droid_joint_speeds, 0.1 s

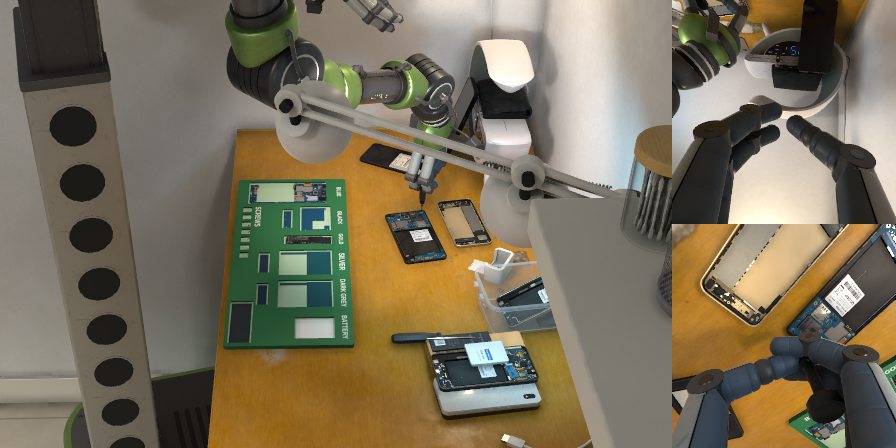R joints -29 7 65 13 -41 159, 459 4 46, -10 -6 -99, -73 -68 12, 0, tips 0 4 125, 12 -2 128, -12 3 128. L joints -18 -31 128 -46 -57 -60, 438 165 302, 71 -29 -64, 35 94 -4, 4, tips 0 11 146, 12 -10 147, -12 -10 147. Torso joints 792. Base. Camera -116 -1398 1054, 23 78 -58, 96 -28 0

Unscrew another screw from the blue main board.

[0.12, 0.09, -0.14, 1.26, -0.47, -2.44, 1.00, 0.000, 0.000, 0.000, 0.000, 0.000, 0.000, 0.000, 0.000, 0.000, 0.00, 0.00, 0.00, 0.00, 0.00, -0.01, 0.96, 0.000, 0.000, 0.000, 0.000, 0.000, 0.000, 0.000, 0.000, 0.000, -0.001, 0.000, 0.000, 0.00]
